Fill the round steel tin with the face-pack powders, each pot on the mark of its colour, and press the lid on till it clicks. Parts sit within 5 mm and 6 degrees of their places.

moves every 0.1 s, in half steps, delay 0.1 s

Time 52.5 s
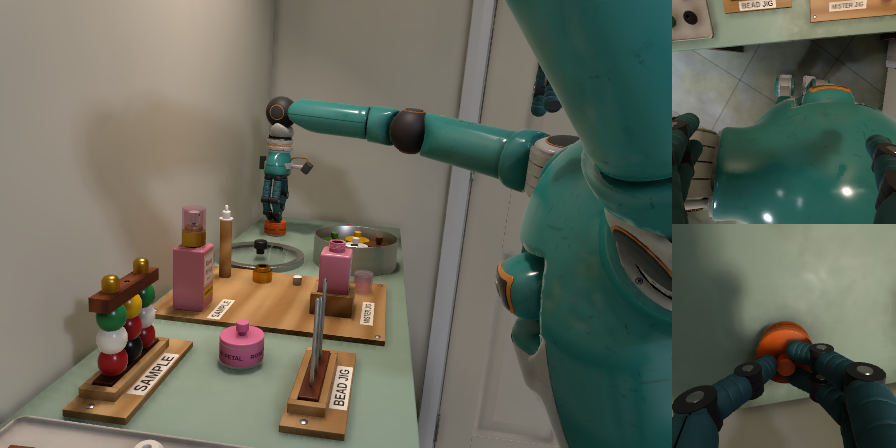C513 R464559532500600500475500403005t500488646i512510647m488509647e535505509 L550491375500600500523500597126t500575645i512426647m488426647e510455316

Rt500505498m500497499
hold
R500498500
R500478500m500497498
R504454497498500500500
R517436483498506500500
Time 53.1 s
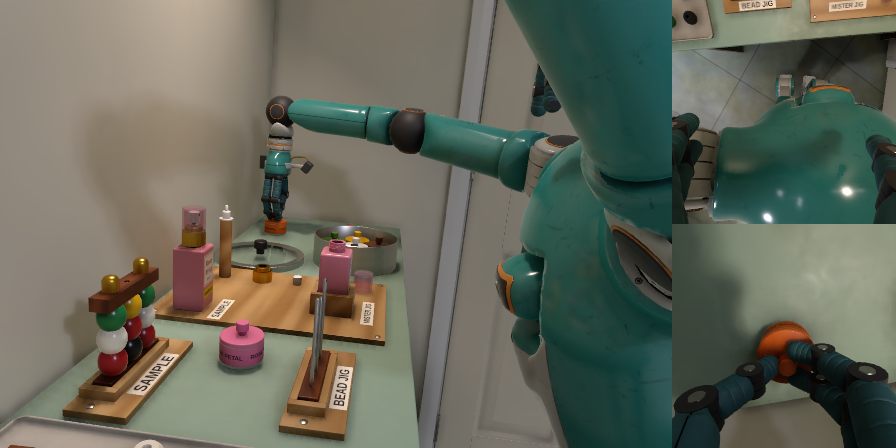C513 R464558532500600500475500403005t500488645i512510647m488510647e535505509 L550491375500600500523500597126t500575645i512426647m488426647e510456316

R535430467500514500500
R554444449500518500500t500506498i500496498m500496499
R568466439500518500500t500507497e576470547
R573484434498520500500i500495498e575476541
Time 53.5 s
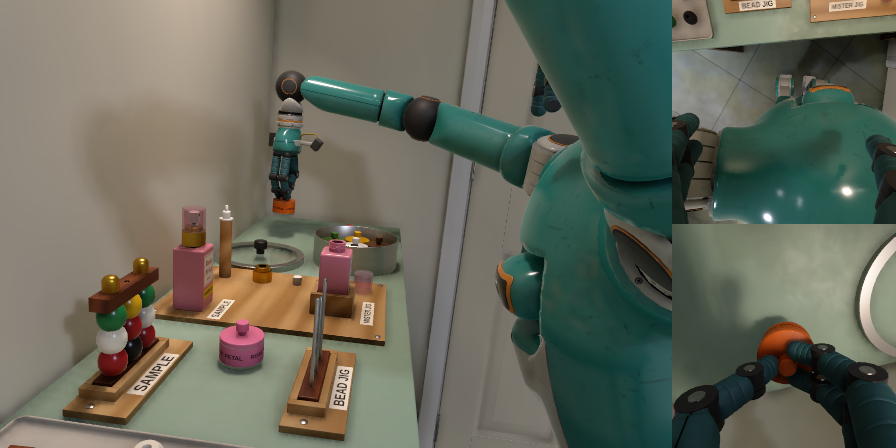C513 R471545525500600500467500406005t500488645i512510647m488510646e544498515 L550491375500600500523500597126t500575645i512426647m488426647e510455316

R576494429498520498500m500495498
R576498427498520498500
R576500429498520498500
R574500429498520498500
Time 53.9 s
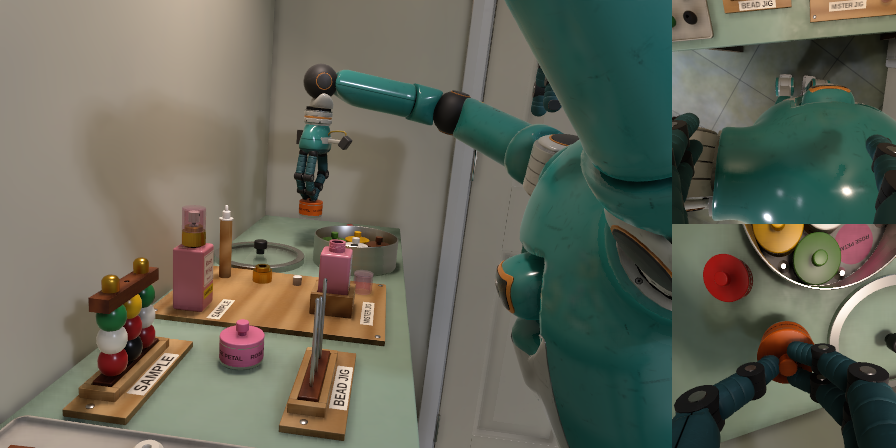C513 R487542510499600501453500412004t500489645i512511647m488510646e561494523 L550491375500600500523500597126t500575645i512426647m488426647e510456316

R574500429498520498500
R576500427498520498500
R576500429498520498500
R575500431498520498500
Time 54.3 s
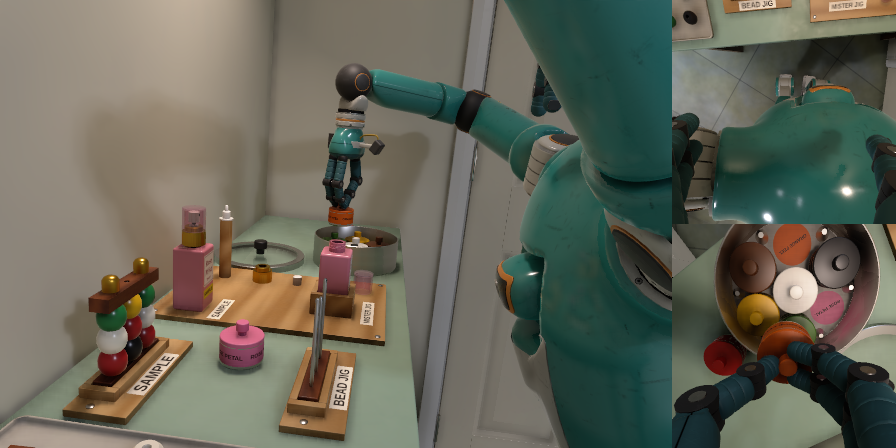C513 R504542495499600500440500420004t500489645i512511647m488509646e572492526 L550491375500600500523500597126t500575645i512426647m488426647e510456316

R569500434500518498500e527486501
R555500447500514498500
R538500462498510498500
R519500480
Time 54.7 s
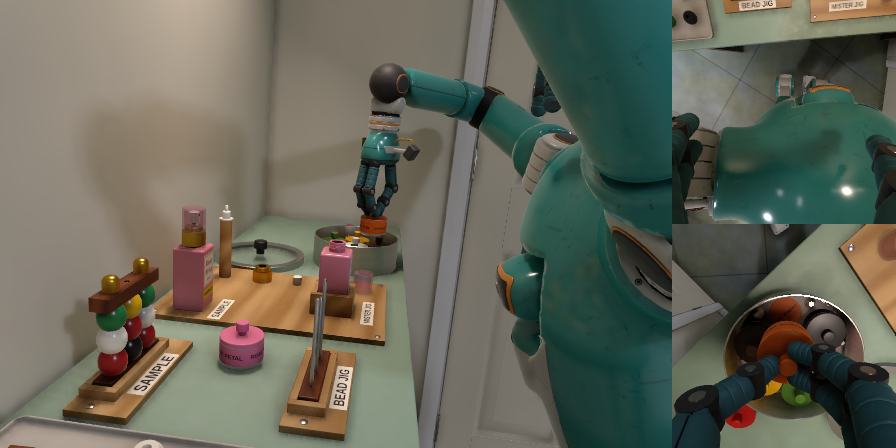C513 R519543481499600501430500428004t500489645i512511647m488509646e578490526 L550491375500600500523500597126t500575645i512426647m488426647e510456316

R505500495
hold
hold
R498516500
